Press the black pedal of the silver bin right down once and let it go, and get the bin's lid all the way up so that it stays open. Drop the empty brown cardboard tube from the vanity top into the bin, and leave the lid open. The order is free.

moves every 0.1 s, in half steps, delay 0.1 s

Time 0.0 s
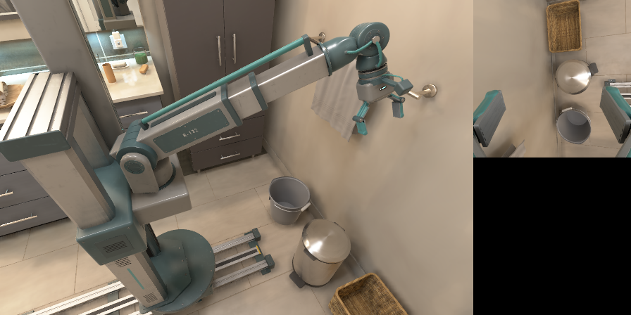C544 R598597383538588473410529468096e554558397

hold
B496500500
B485500500
B470500500
B456500500
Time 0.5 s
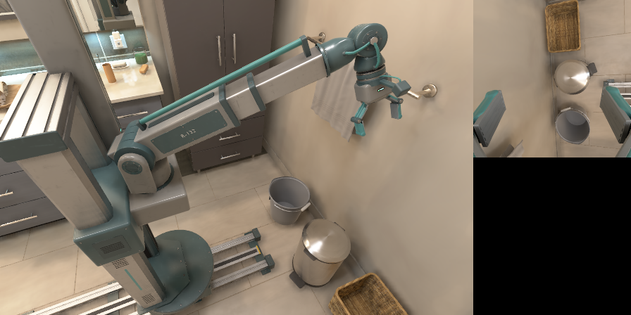C544 R595597382538588473410529468096e552558396

B446500501
B440500501
B439500500
B441501500
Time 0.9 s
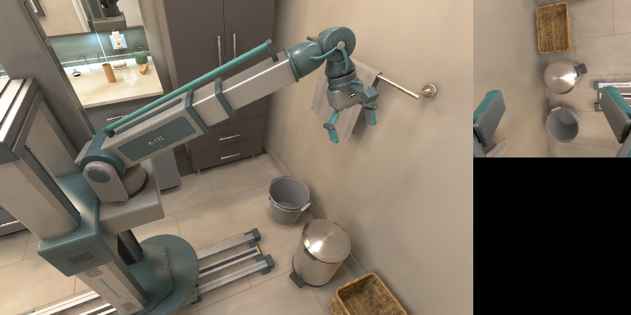C544 R573597373538588473410529467096e532558388

B448501500
B458500501
B472499500
B487500500
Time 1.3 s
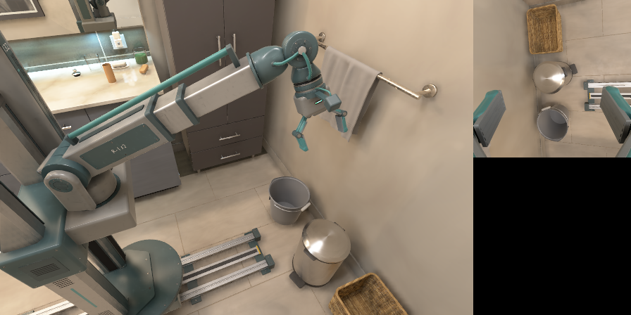C544 R554597366538588473410529467096e511558380

hold
hold
hold
hold
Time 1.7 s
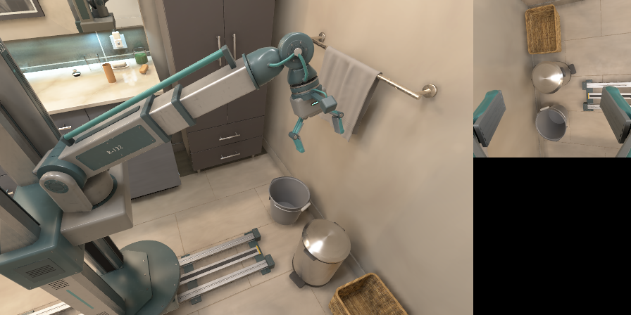C544 R553597365538588473410529467096e509558379

hold
hold
hold
hold
hold
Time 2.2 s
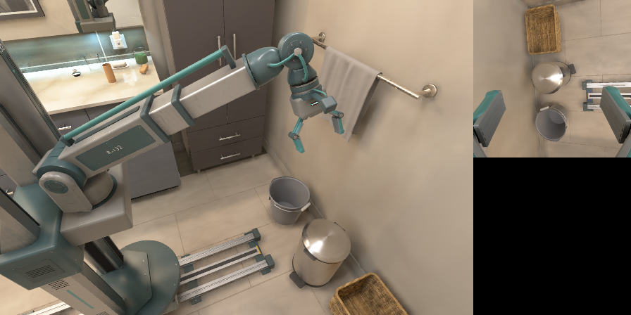C544 R553597365538588473410529467096e509558379

hold
R500506500
R500518500e500518500
R500534500e500534500
R500550500e500550500
R500560500e500560500
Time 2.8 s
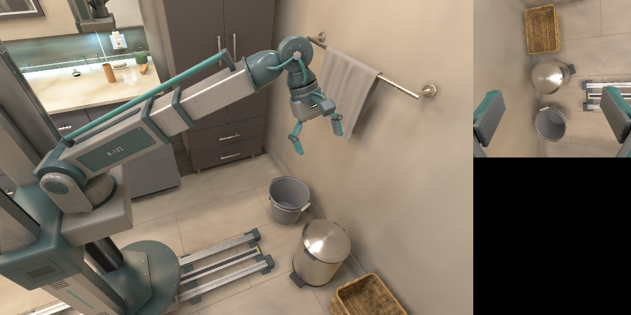C544 R553599365538588473410529467096e509560379

R500566500e497564499
R500562500e500562500
R500556500e500556500
R500552500e500552500
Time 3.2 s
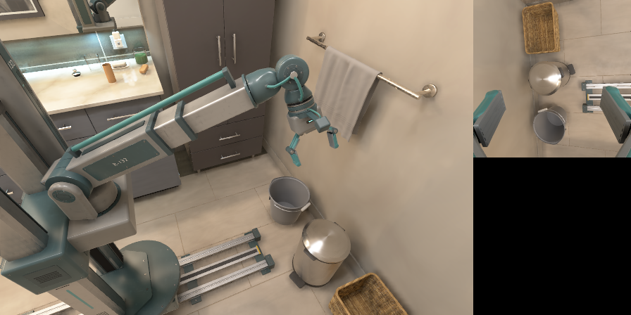C544 R553610365538588473410529467096e508571379

R500554500e498552501
R500554500e500554500
R500554500e500554500
R500552500e500552500
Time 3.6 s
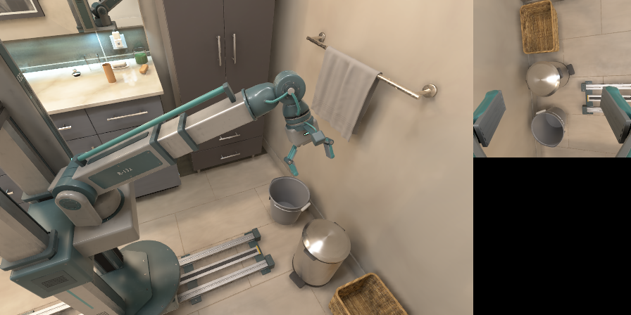C544 R553619365538588473410529467096e508580379

R500548500e500548500
R500536500e500538500
hold
hold
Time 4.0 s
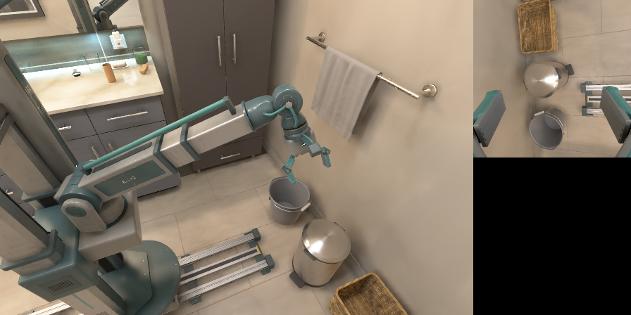C544 R553627365538588473410529467096e508588379

hold
hold
R501510502502502499492
R506548504508508499500
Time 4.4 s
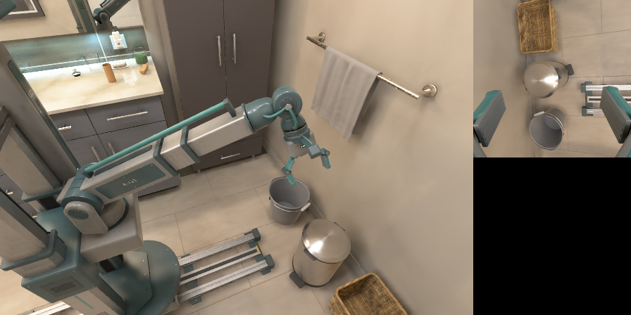C544 R553628365538588473410529467096e509589379

R509594508516516499485
R514630510522522497500
R515642512526524495484
R515642514526524495500
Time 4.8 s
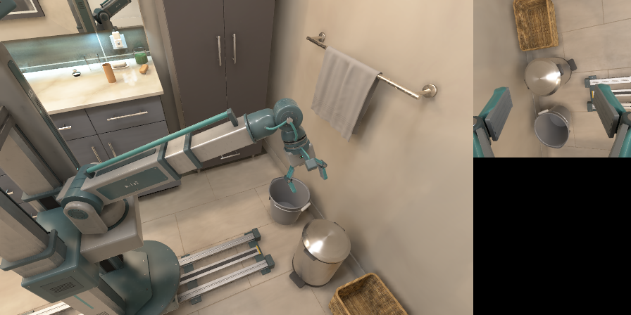C544 R554640366537590477408532476081e510599378

R515642512526524495490
R515644512528524497500
R515644512528524497489
R515642514528524495500
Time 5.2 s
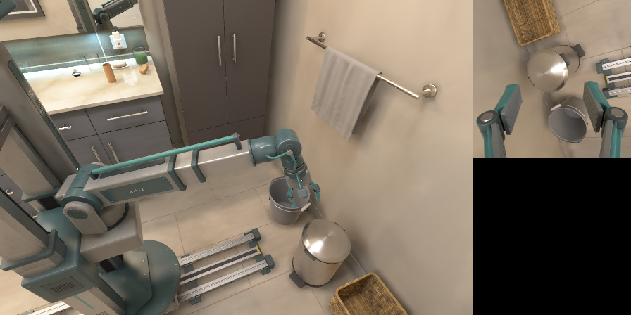C544 R557664368537592485407537494066e512618376

R515642514526524495490
R515642514526526495500
R515642512527526497491
R515642512524526496500
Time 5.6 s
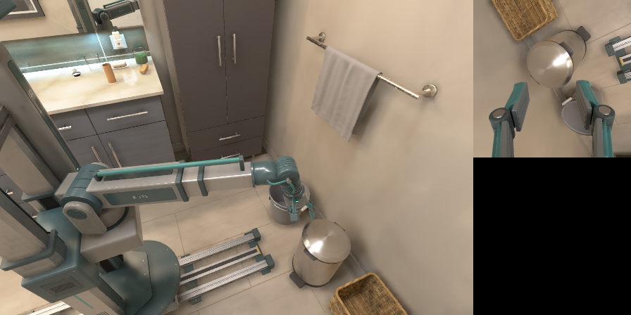C544 R560688371538592494409538514050e513639373

R515640512520526497490
R515642512516528499500
R515642512515530499490
R515642512515530499500
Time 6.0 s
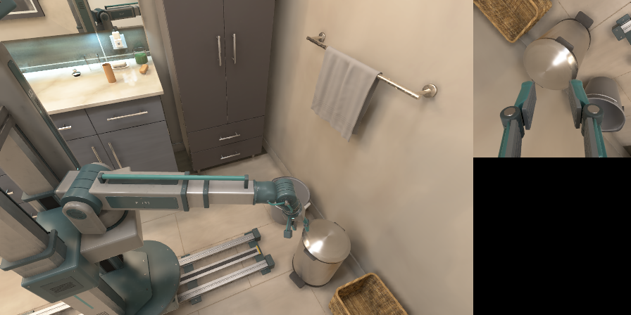C544 R562712373539592500413537533035e515659372

R515642512515530499490
R514642510515530501500
R514642510513530502490
R514642510513530500500
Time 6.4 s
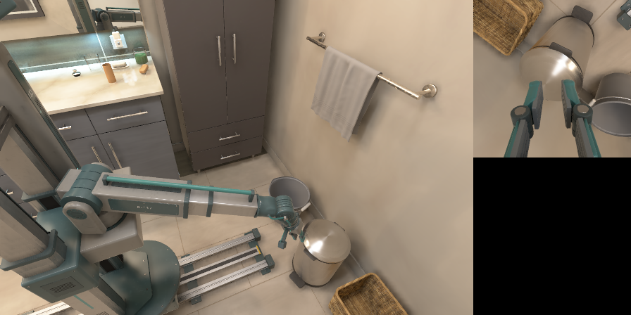C544 R565737374539592501421534550020e518679373

R515642512513530500493
R515642512515530499500
R514642510515530499492
R512642511515530501500
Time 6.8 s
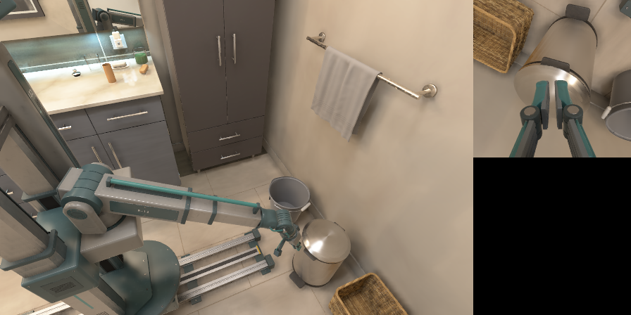C544 R567761376540592501431529566006e521700375

R511644509513530502500
R511644509513530502500
R511644509513530500500
R510642509513532500500
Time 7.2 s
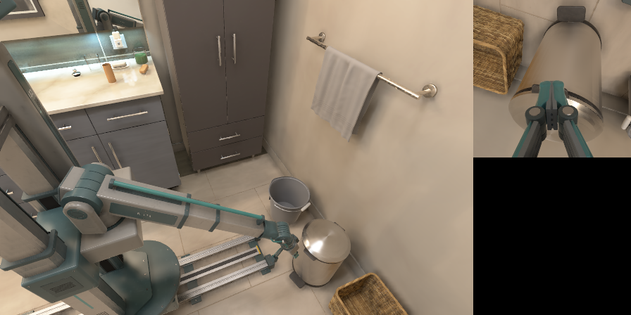C544 R570785378540592502444523579000e525722376

R510642509515532499500
R509644508515532501500
R511644507515530501500
R511644507513530502500
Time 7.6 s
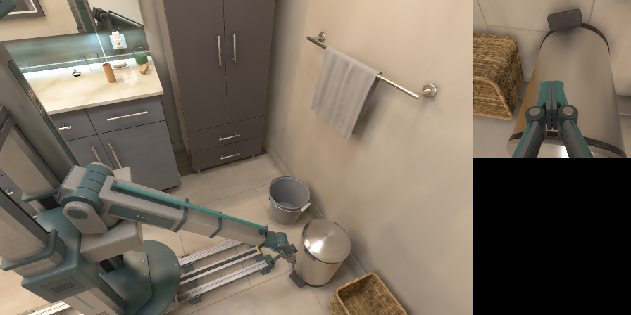C544 R571809379540592502459516590000e527744377

R509642508513530502500
R506644506513530502500
R508642506515530499500
R509644508515532499500
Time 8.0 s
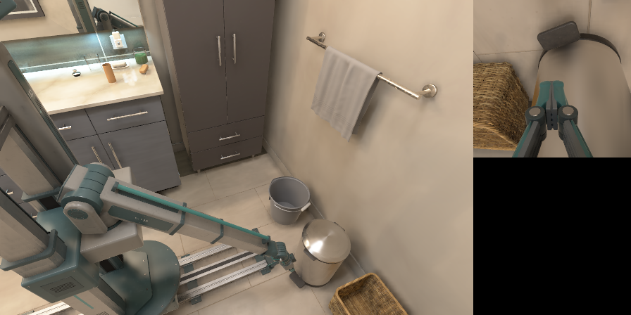C544 R573833381540592502476508597000e531766378

R507636508513530500500
R506596504509520501500
R503550503504510501500
hold
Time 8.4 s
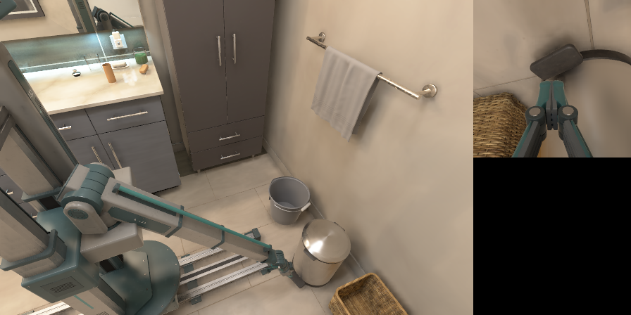C544 R575856382540591502492501600000e533787379

hold
R500500500
hold
R513512500
R536536501499500498500
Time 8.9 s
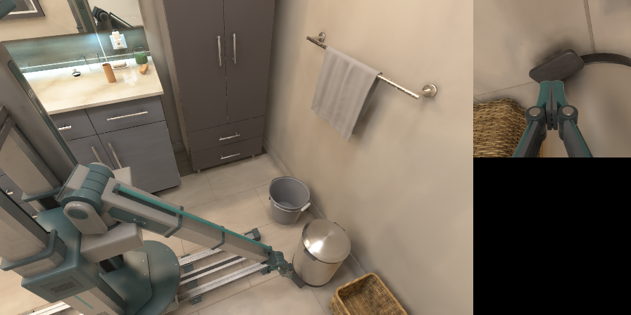C544 R575858382540592502494500600000e533789379

R556558502501500497500
R565570504501500496500
R556568504
R537562502
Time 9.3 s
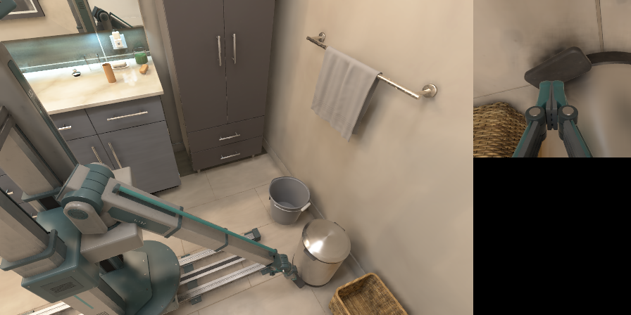C544 R583867382542591503494500600000e540797379

R518554502
R507546502
R503540501
R500540500
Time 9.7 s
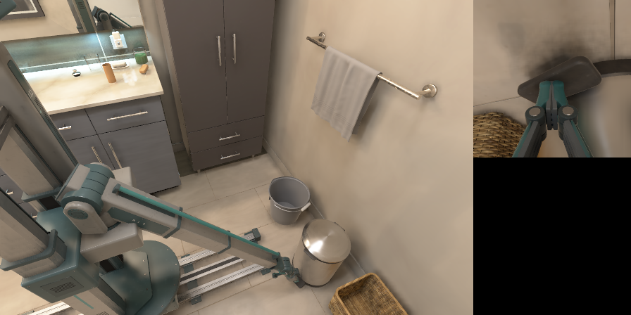C544 R587875382542591502494500600000e545806380

R500552500
R500558500
R500556500
hold
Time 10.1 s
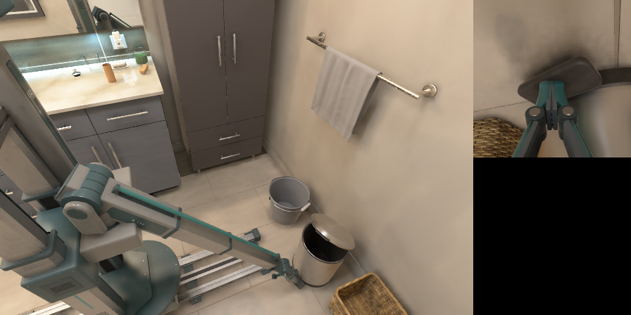C544 R587879382543590503494500600000e544810380

R500532500
hold
hold
hold
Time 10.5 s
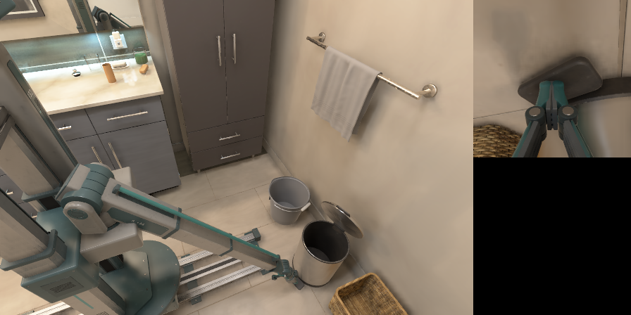C544 R587882382543590503494500600000e545813380

R498480501
R497444499500500500500
R495406497501502491500
R490382495502502480500
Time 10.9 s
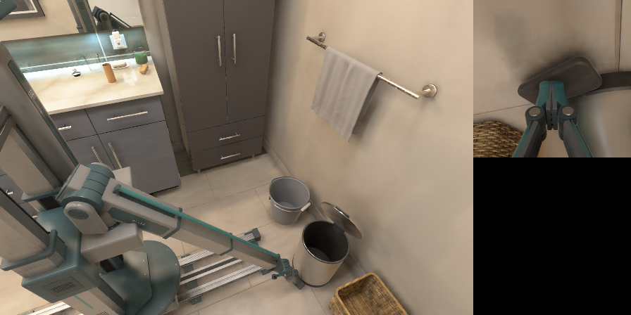C544 R587877382543590503494500600000e544811380

R481376494502502470500
R478370492502500461500
R484368495502500457500
R491370499502500455500
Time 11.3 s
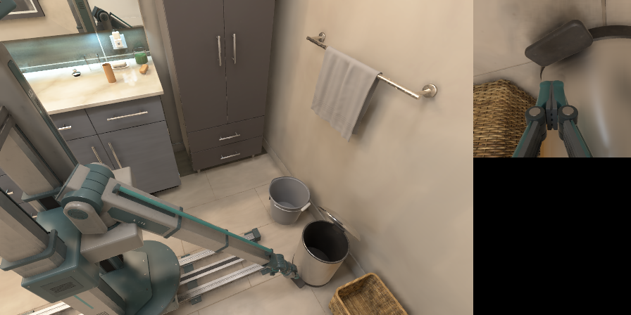C544 R584856381557582503495500600000e535795379

R501374504503500453500
R507378508503498453500
R513380513503498453500
R515382514503498453500
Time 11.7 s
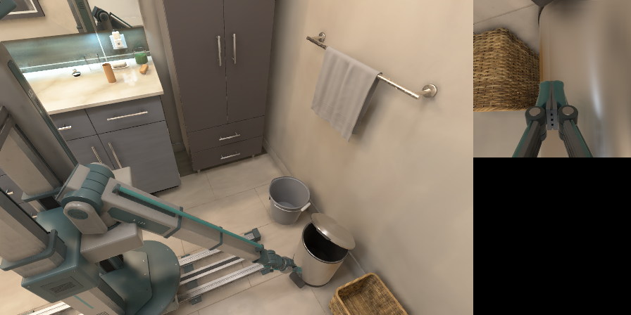C544 R584835382577564505494500600000e523783378

R518380515503498453500
R517386513504498456500
R514418510502500468500
hold
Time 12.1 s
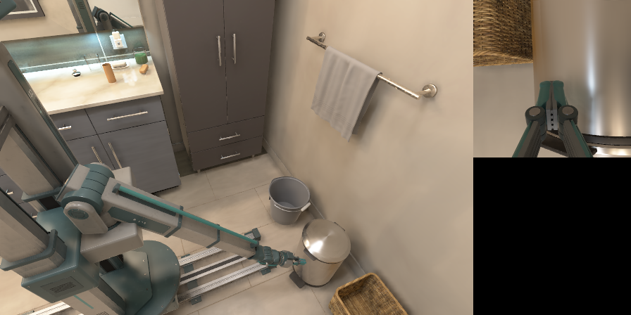C544 R586815384590542506493500600000e517776379

R503488503500500494500
hold
hold
hold
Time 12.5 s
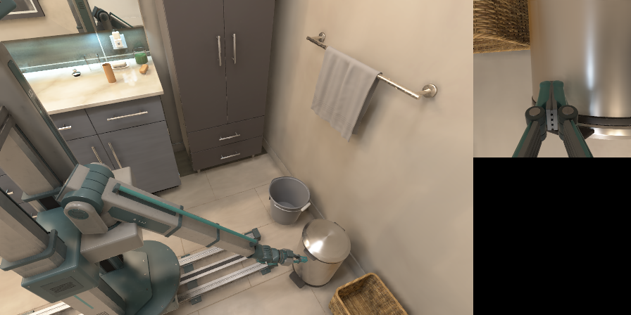C544 R587812385592538506493500600000e516774380

R503478501
R503456503
R506436504
R504432505
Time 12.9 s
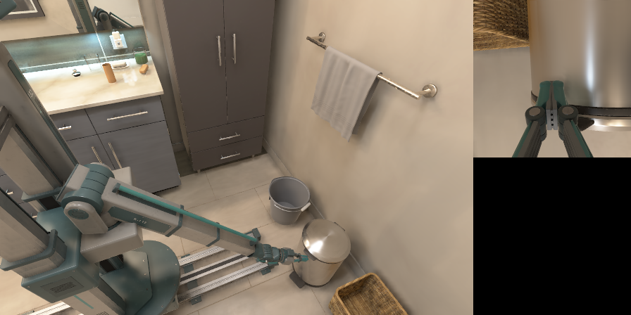C544 R588808385592538506493500600000e516771380

R508428506500498500500
R512422511
R520412516
R529402522500498500500
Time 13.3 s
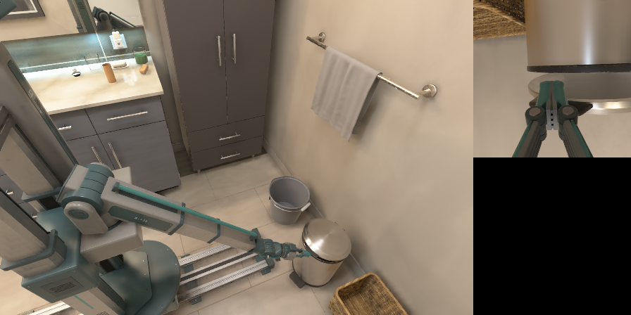C544 R589796386592538507492500600000e516761380

R537394528499496504500
R543392534498496507500
R549394540499496511500
R557398544499494515500
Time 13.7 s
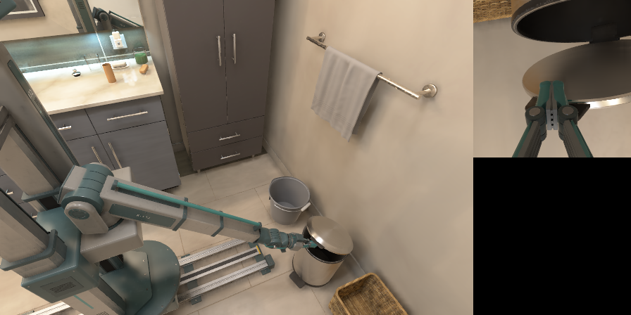C544 R595778391591540508491500600000e521744383

R563404550499494517500
R563406550498494518500
R567412555498494518500
R572418558498494518500
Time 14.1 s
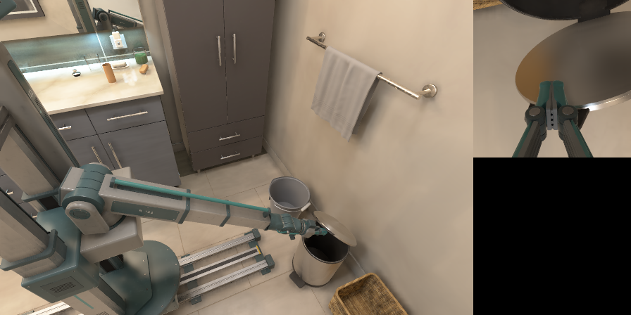C544 R605762399586549511487500599000e532726389

R579426564498494518500
R583434565498494518500
R586446568498494518500
R587454570497494516500
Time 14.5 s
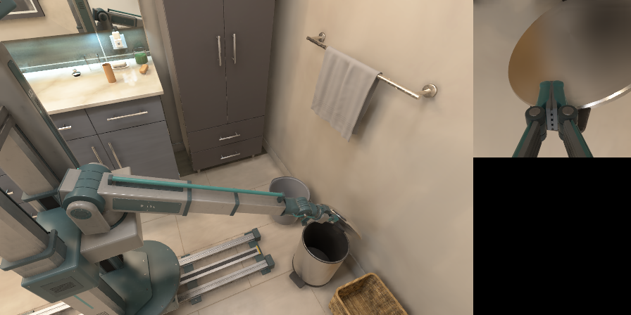C544 R618750409580559513484500599000e547710397

R582466567497494516500
R575476561498494513500
R563484550498496511500
R553490543499496509500
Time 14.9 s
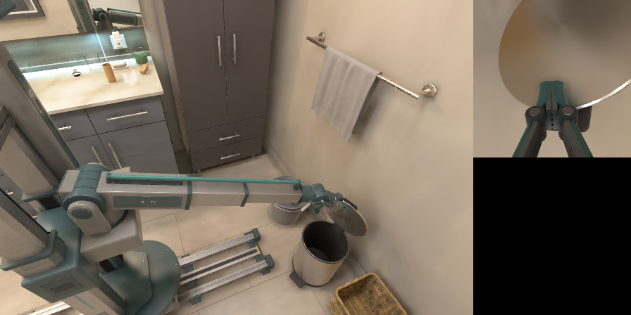C544 R632744420574566515481500598000e564701406

R544496536498498507500
R540498531498498507500
R528498520
hold
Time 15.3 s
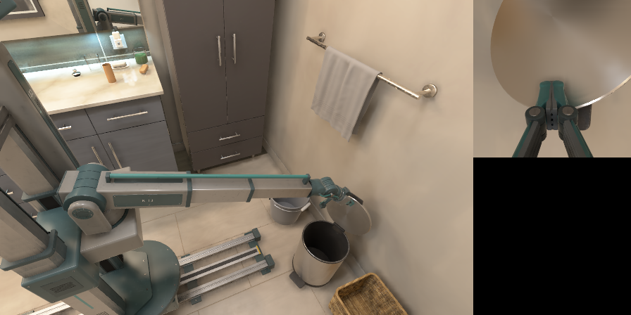C544 R639743426570569515479500598000e574699412

R503500503
hold
hold
hold
R462476481500500506500
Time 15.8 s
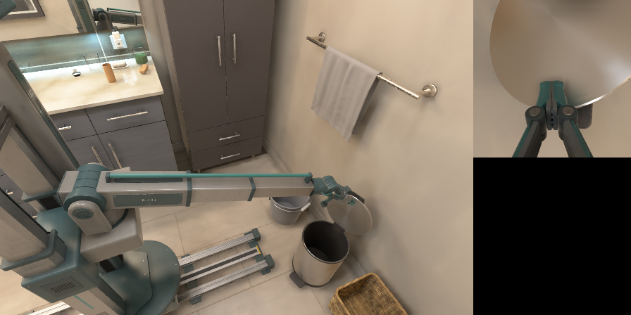C544 R641743427570570515479500598000e577698413

R425450464498502513500
R392428450498502518500
R382424451496504518500
R379426461496504520500
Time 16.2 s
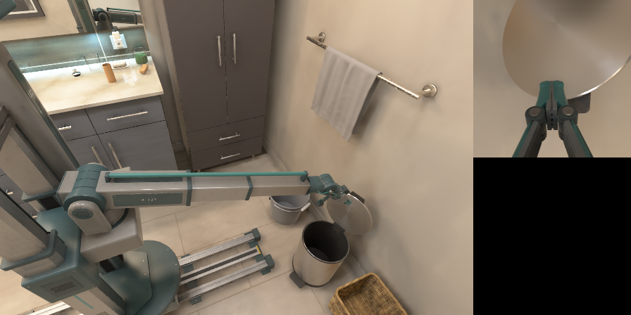C544 R631737422566574514480500598000e569690409

R377428472496504520500
R373428492495496516500
R370432510496490512500
R370436529495484510500
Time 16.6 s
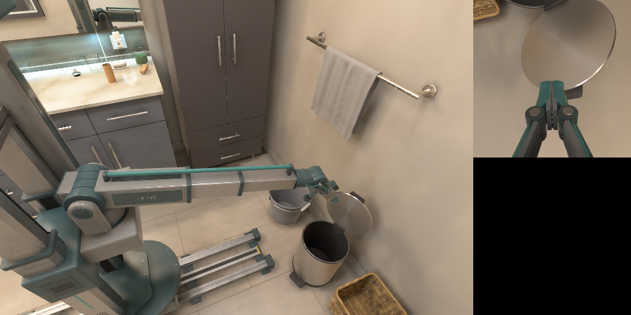C544 R610725417558581511481500598000e553676406

R374442545496482508500
R376446559496480506500
R379450566497480505500
R380450570497480505500
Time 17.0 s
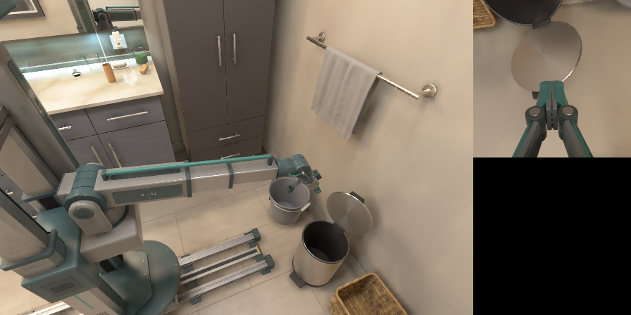C544 R589714424553583515472501596000e534665409

R381450572497480505500
R379452574497480505500
R379450572497478505500
R379452572497478505500
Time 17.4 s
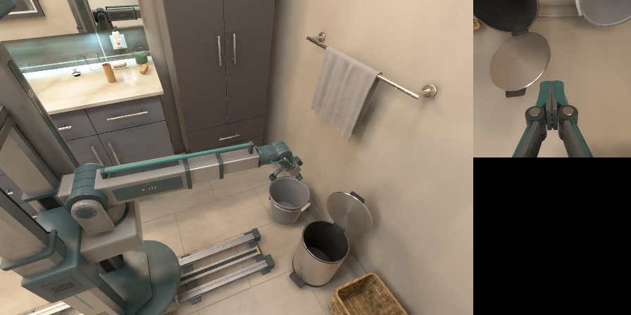C544 R569706436549585519461502592000e517657417

R381450572497480505500
R381452572497480505500
R381452572497480505500
R379452572497480505500
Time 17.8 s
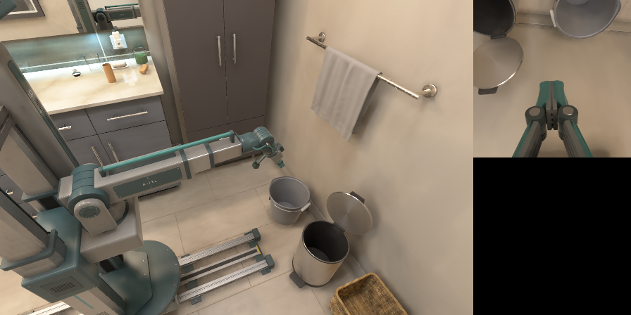C544 R548697448544587523450503587000e500649425

R379452572496480506500
R379452572496480506500
R381452572497480505500
R381452572497480505500
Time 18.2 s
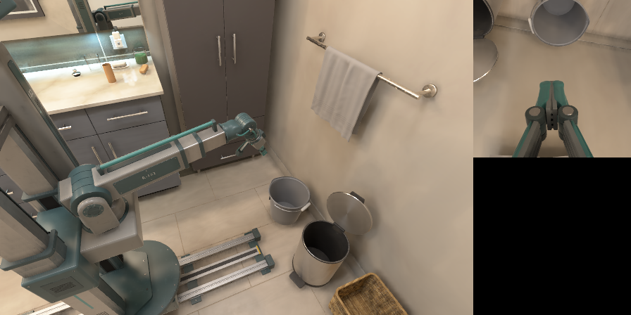C544 R528689460539588526440503580000e485641433

R381452572497478505500
R378452571497478505500
R378452571497478505500
R378454569497480505500
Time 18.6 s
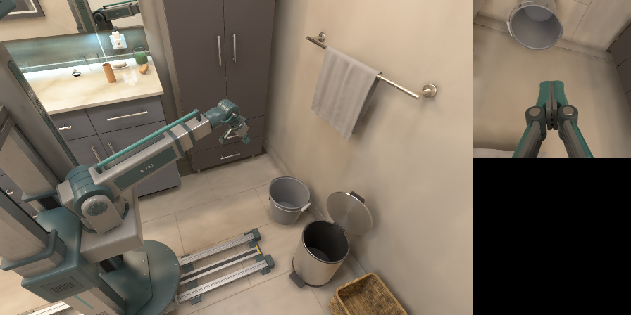C544 R508681473534590528431503572000e470634441

R378454569497480505500
R376454569497480505500
R376454569497480505500
R375456567497480505500
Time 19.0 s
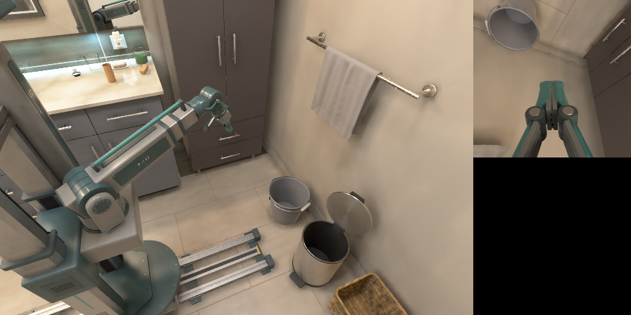C544 R487673484528591530423503564000e455627449

R375456567498480507500
R374456566498480507500
R374456566497478505500
R374458564497478505500
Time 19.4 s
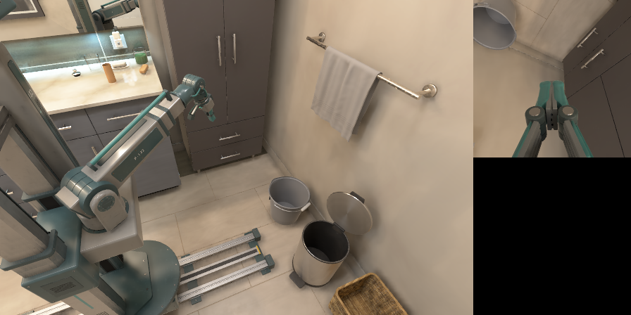C544 R466666496522592531416501555000e440620458

R372458564499478503500
R372460564501476502500
R372460564503476501500
R371460562503476501500
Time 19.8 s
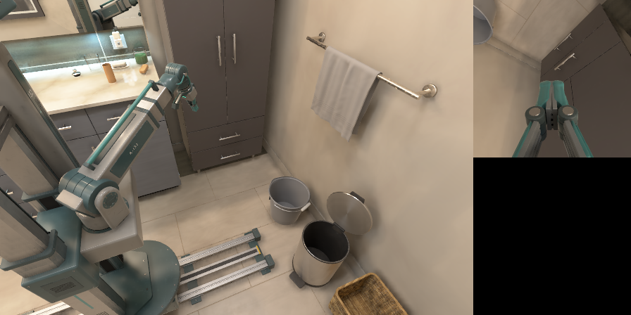C544 R445658507517593533410501544000e426614467

R371460562503476501519
R371460560503476501500
R371462560503476501538
R368462559503476501500
